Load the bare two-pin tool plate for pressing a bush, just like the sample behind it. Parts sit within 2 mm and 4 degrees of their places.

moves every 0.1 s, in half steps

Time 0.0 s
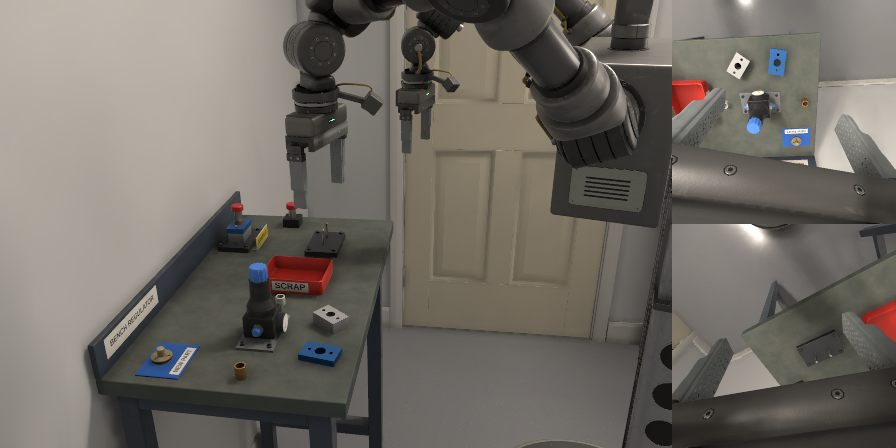C523 R541597583500600500456500410110e592493609 L491583471500600500455500411110e539502431

hold
B500500497
B501500490
B502500480
L499500504 B503500470
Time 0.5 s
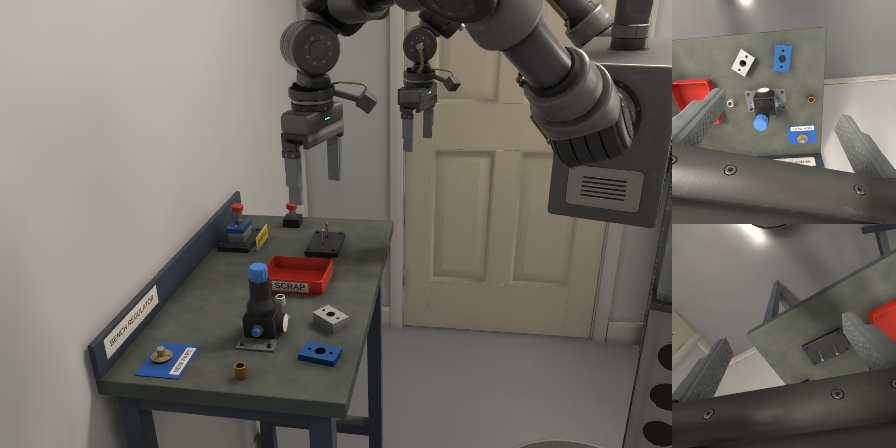C523 R543597587500600500452500412110e594493610 L489583476500600500452500412110e536502434

R501500506 B503500461
B504500452
L501498504 B505500444
B506500437
B506500431
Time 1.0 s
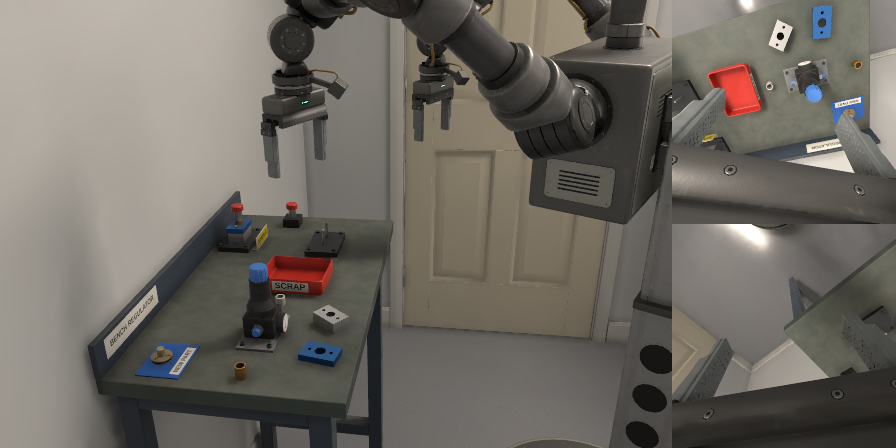C523 R555597607500600500436500423110e608493619 L480583509500600500436500423110e519502457

B506500426
L500500502 B507499420
B507499419
L502498502 B507499418
R502500500 B507499418
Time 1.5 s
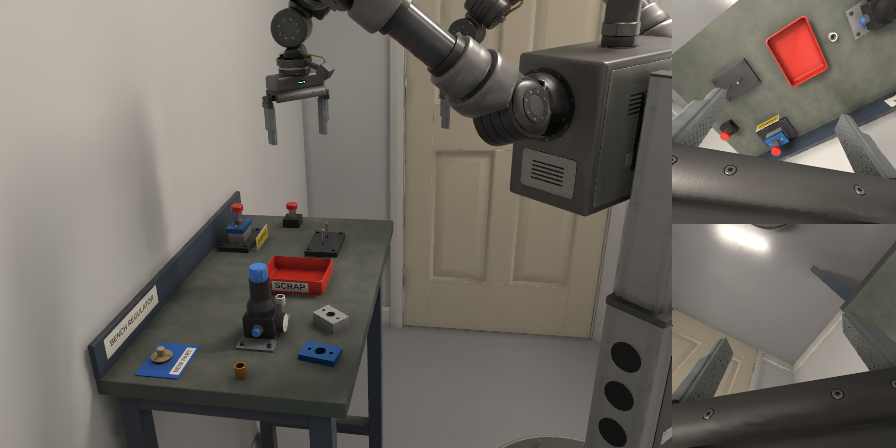C523 R579597630500600500416500445110e633493627 L478583560500600500416500445110e501502497

B507499417
B507499419
R502500500 B507499423
B507499429
B506499433
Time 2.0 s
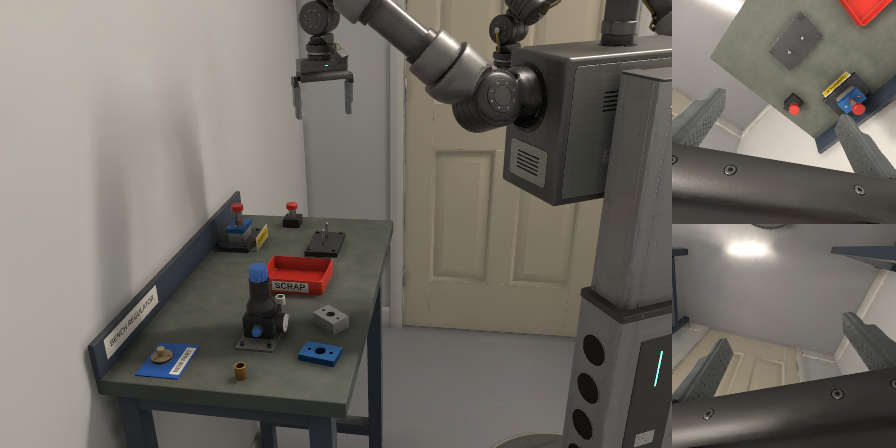C523 R607597646500600500404500471110e659493627 L491583606500600500404500471110e495502540

B505500440
L501500496 B504500448
B504500456
B503500464
R498500500 L498500498 B502500475
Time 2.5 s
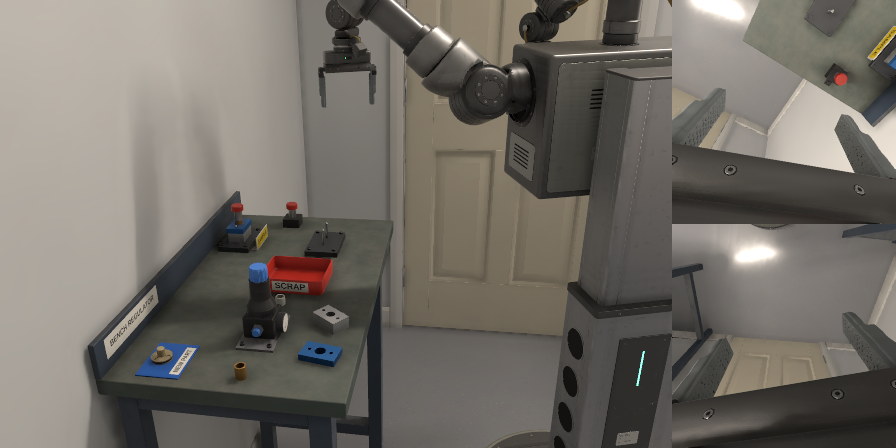C523 R626597651500600500401500487110e675493623 L505583631500600500401500488110e498502568

L496500497 B501500484
R496498497 L497500495
R496498497
hold
hold
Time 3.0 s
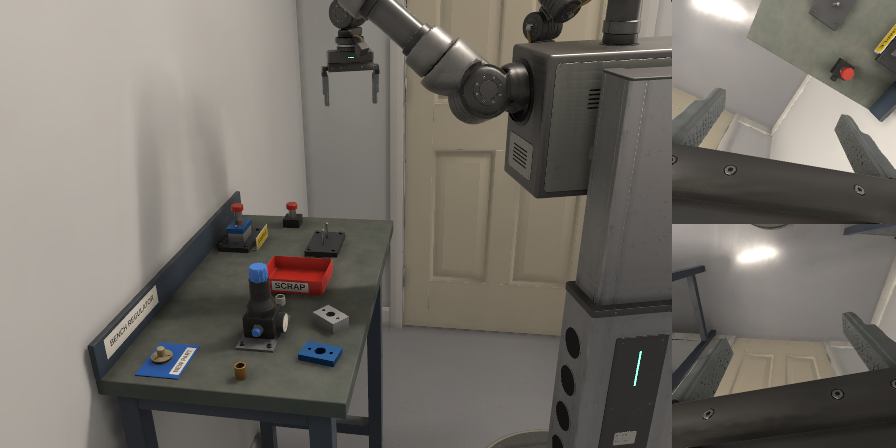C523 R627597651500600500401500489110e677493622 L506583633500600500401500489110e498502571

hold
L502498498500500500460
L498490486500500500460
L496484465500498500460e502486466
L493498434500496500460e490492437
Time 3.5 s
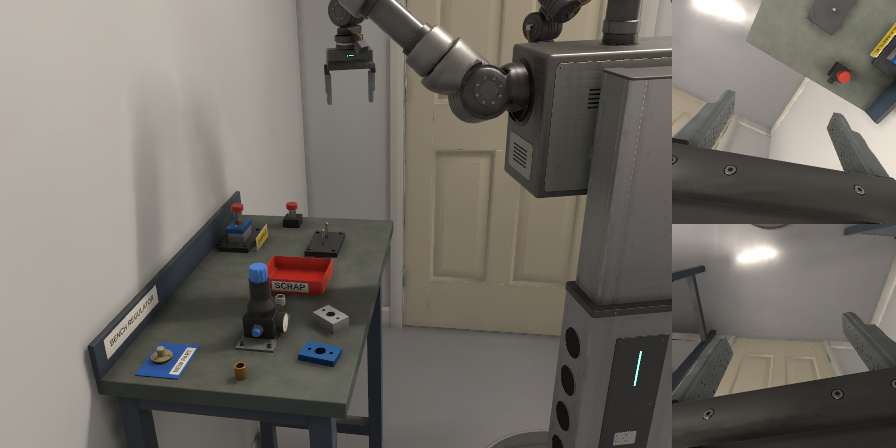C523 R627597651500600500401500489110e677493622 L505582629500600500401500489086e498501568

L493520410500494500465e482502418
L492540395500490500500e471520408
L490548393500488500500e473522406
L490552395500486500500e477528409
L490554395498484500500e477536409
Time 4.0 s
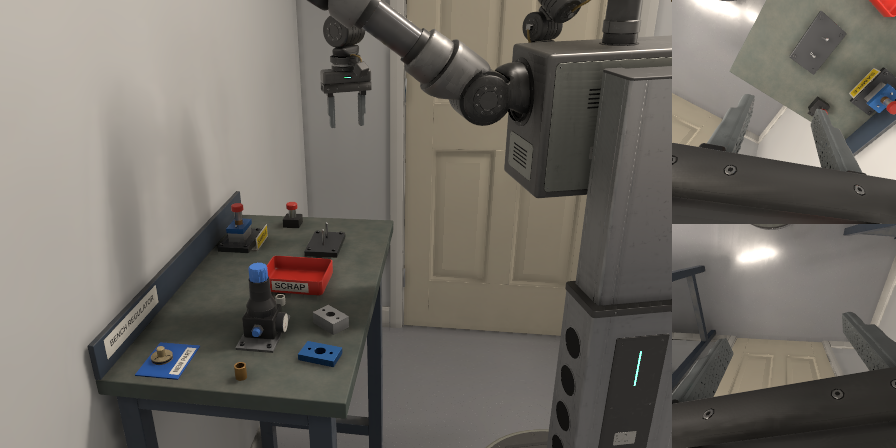C523 R627597651500600500401500489110e677493622 L503592604500600501402500479058e492505546

L492554395498484500500e487530409
L492552395500484500500e495530408
L492552395500484500500
L492552395498484500500
L491546407498486502500
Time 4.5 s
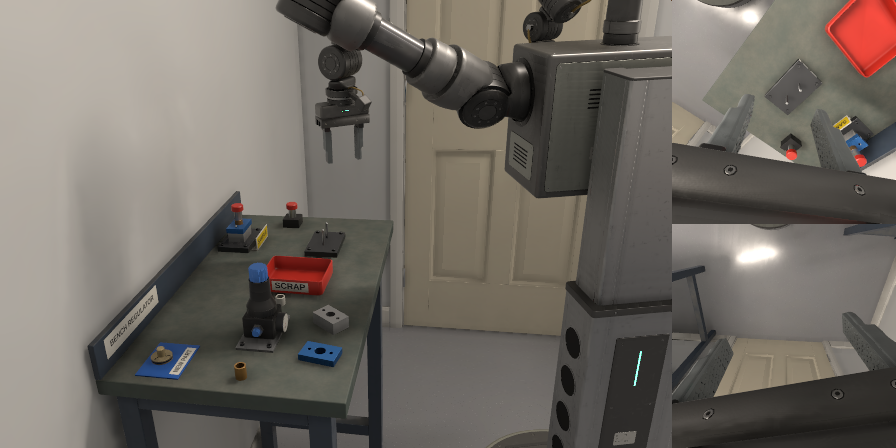C523 R627597651500600500401500489110e677493622 L500605578501600501406501466058e489514523

L493540420498486502500e521508435
L496538428498488500500e555436473
L496536430498490500500e592364534
L494534428498490500500e602340594
L494532430500488502500e576384616
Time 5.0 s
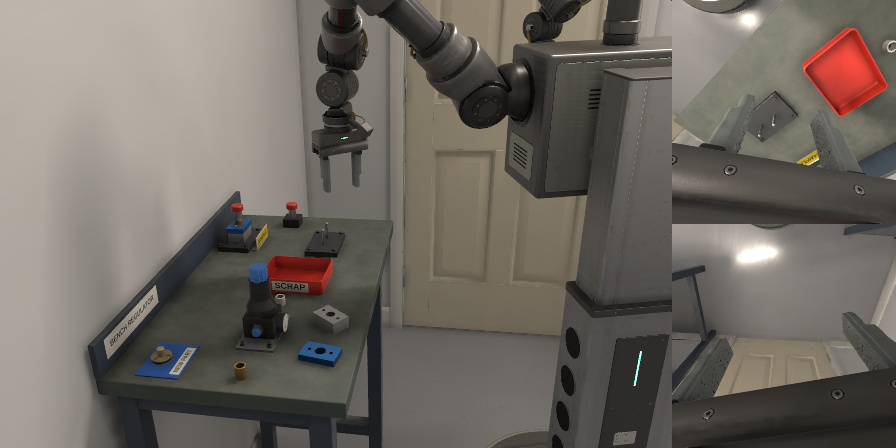C523 R628597651500600500401500489110e677493622 L499615561501600499410501457058e504497522

L489538419502486502500e531450568
L486546404502486500500e495504491
L486554392502484500500e480536438
L487556388500484500500
L493554389498484500500
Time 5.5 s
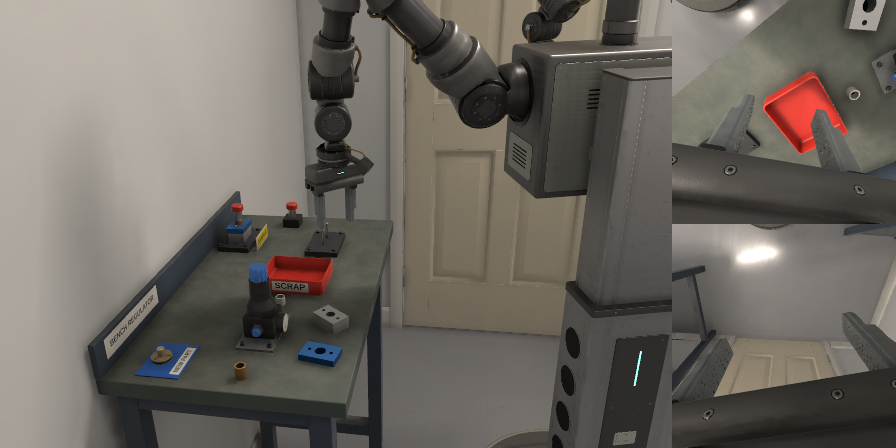C523 R627597651500600500401500489110e677493622 L495627537500600501416500446058e505496521

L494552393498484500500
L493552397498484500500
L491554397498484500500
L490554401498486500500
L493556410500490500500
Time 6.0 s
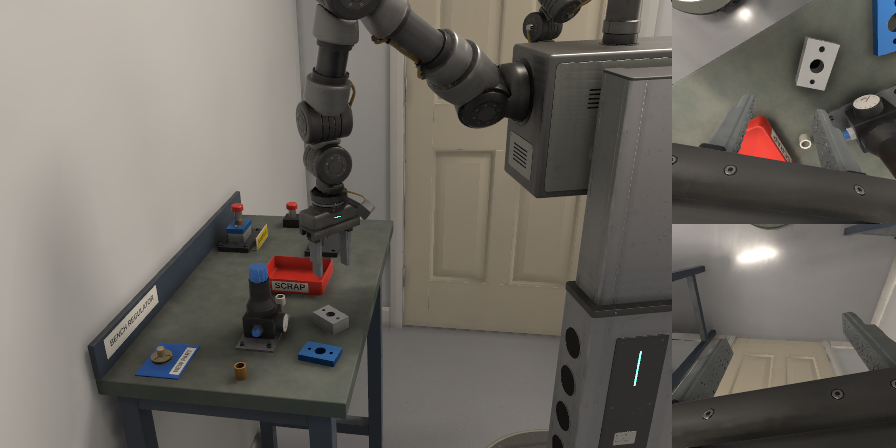C523 R627597651500600500401500489110e677493622 L493640513500600500423500436058e503508505

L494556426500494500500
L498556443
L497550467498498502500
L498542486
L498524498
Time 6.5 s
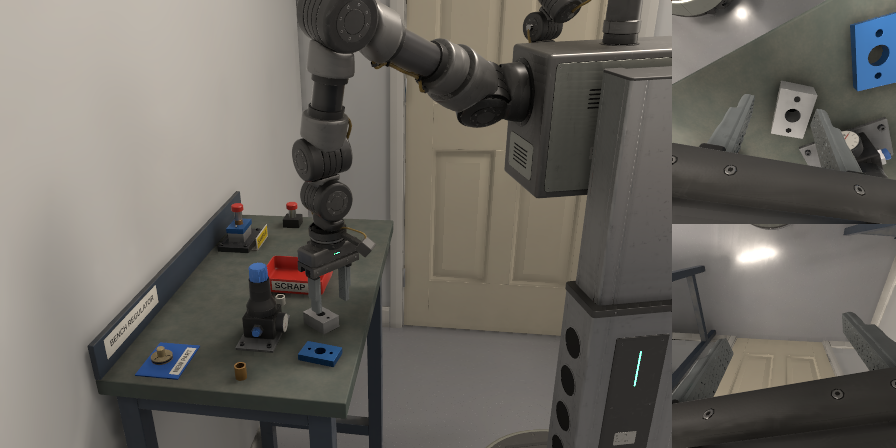C523 R627597651500600500401500489110e677493622 L492652503500600500425500434058e500519497

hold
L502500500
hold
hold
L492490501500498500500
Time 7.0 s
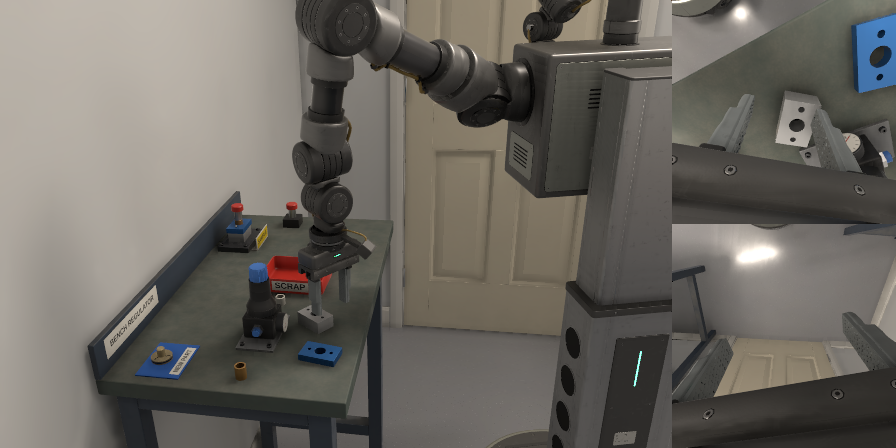C523 R627597651500600500401500489110e677493622 L492653503500600500425500434058e499521497

L482482501
L467484504500494498500
L458496507500494498500
L466510506
L484518501
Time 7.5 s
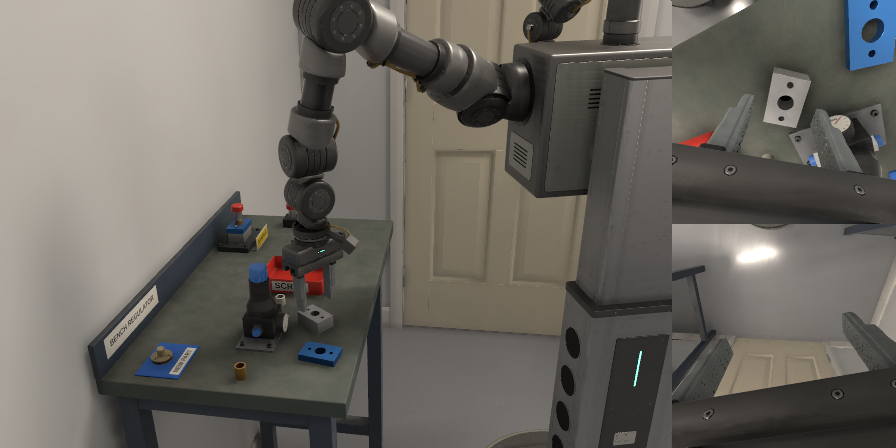C523 R628597651500600500401500489110e677493622 L485651504501600500427500432058e498520499

L496516499
hold
hold
L502498500
hold
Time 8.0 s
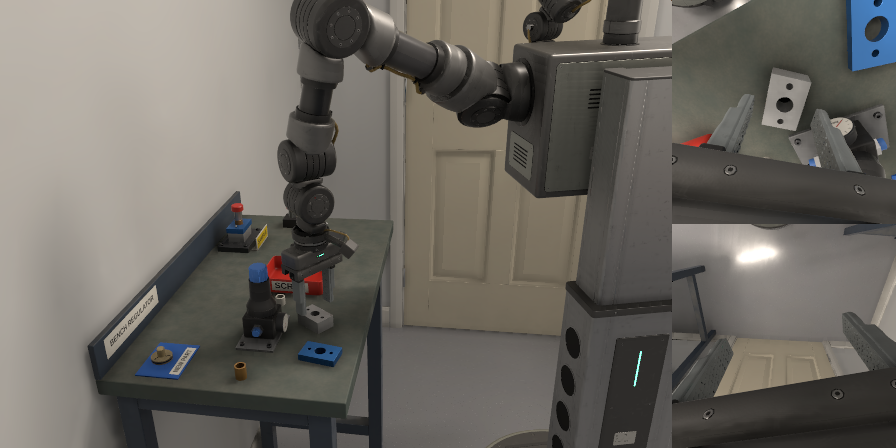C523 R628597651500600500401500489110e677493622 L484653504501600500427501432058e497522499

hold
L500518500500498502500
L500534500
L500542500
L498538500500500500460
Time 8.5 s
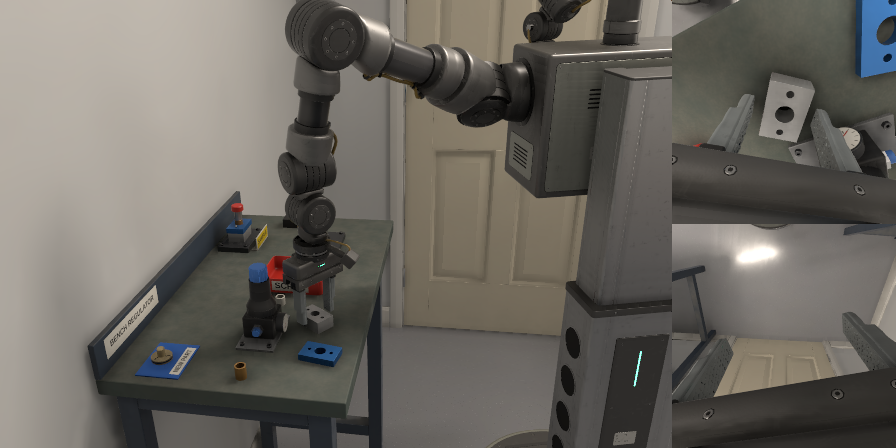C523 R627597651500600500401500489110e677493622 L484659504500600500427500431058e494526499

L498524502500500500460
L500510502500500500460
L502500500500500500460
L502500500500500500490
L502500500500500500490
L500496500500500500490
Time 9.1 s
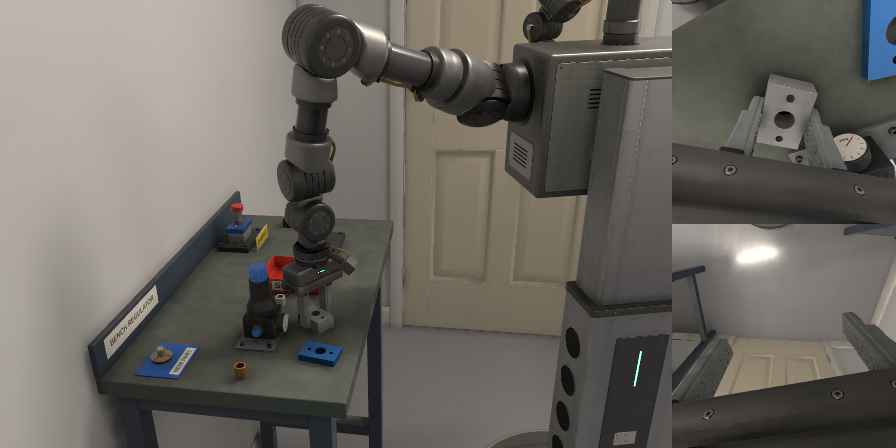C523 R627597651500600500401500489110e677493622 L484661504500600500427500431039e493529499

L500478500500502500500
L500452500500508500500
L502424502500524500500
L503406507500542502500
L502406511500560500500
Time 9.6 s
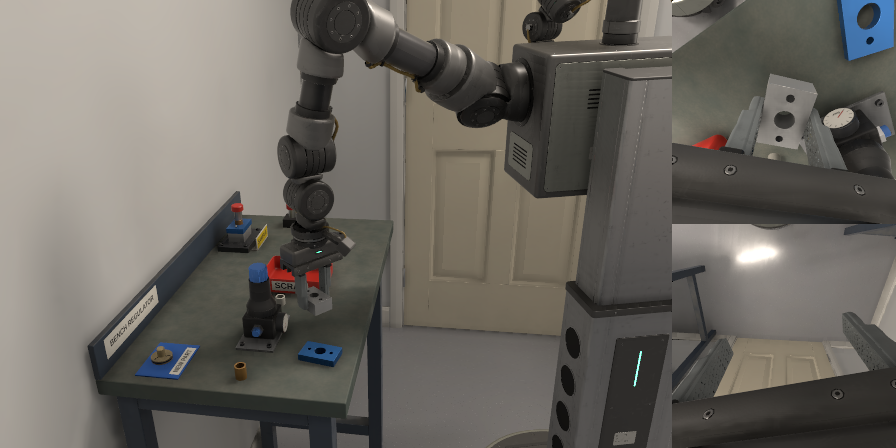C523 R627597651500600500401500489110e677493622 L484649504500600500418500443039e498517501

L502414513500570500500
L501426516500574500500
L501432520500574500500
L502436527500574500500
L502438535500574500500
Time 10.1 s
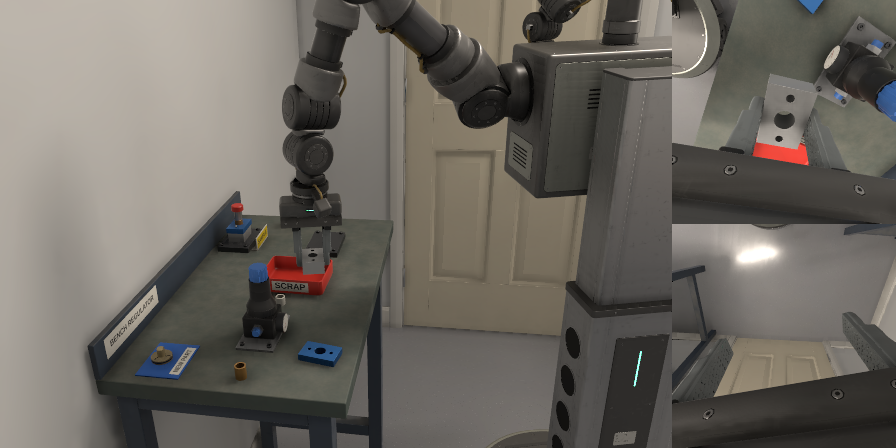C523 R627597651500600500401500489110e677493622 L484630509499600500400499499039e507501508

L502448545500576500500
L503460555500574500500
L501476563500574500500
L501488567500574500500
L500494569500574500500
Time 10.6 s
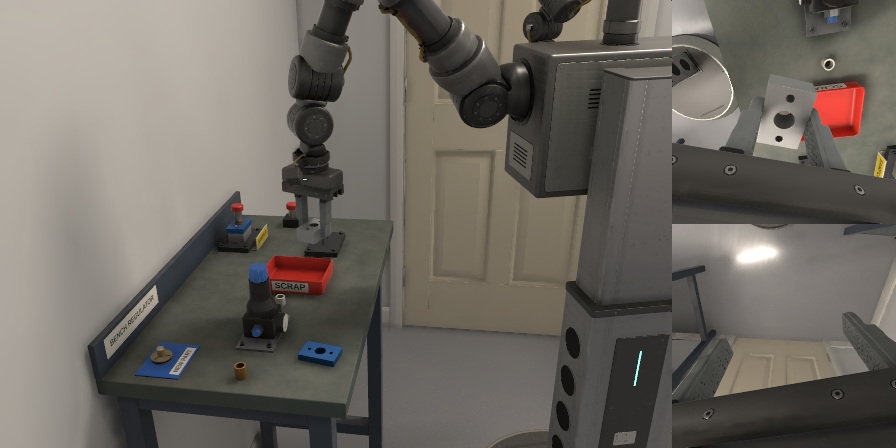C523 R627597651500600500401500489110e677493622 L485622522499600500419500559039e510493518

L502498571500574500500
L502498571500574500500
L504500572500576498500
L502498571500574498500
L502500569500574500500
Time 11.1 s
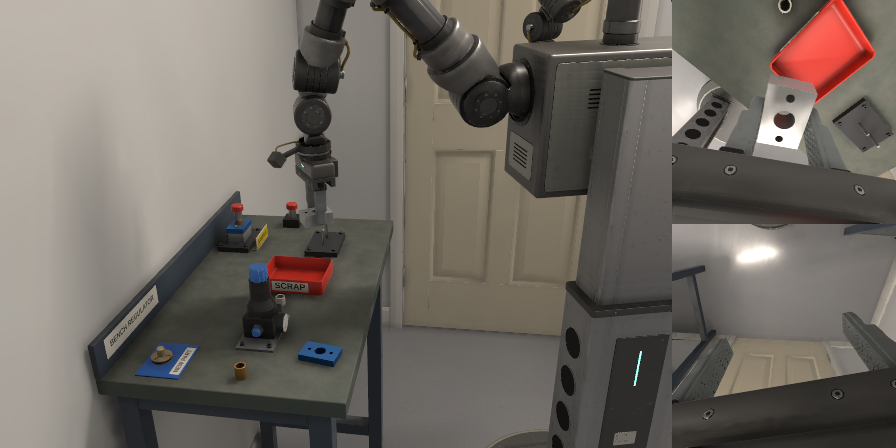C523 R627597651500600500401500489110e677493622 L486622540500600500470500595039e506493528

L502498569500574500500
L502498569502574500500
L502498571502574500500
L502500571500574500500
L502500571500576500500e483512530
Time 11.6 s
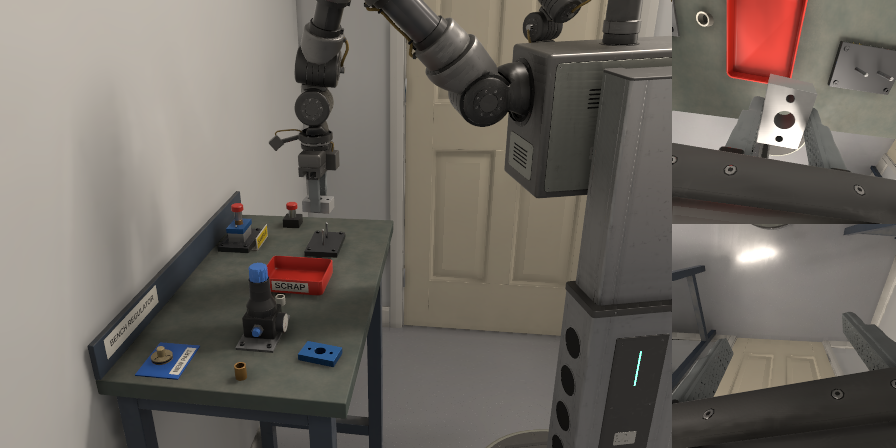C523 R627597651500600500401500489110e677493622 L486622557500600500532500595039e503494538

L502500569500574500500e480518511
L502498569502574500500e474528496
L502498571502574500500e474526508
L502500569500574500500e479520529
L502506569500574500500e482518548
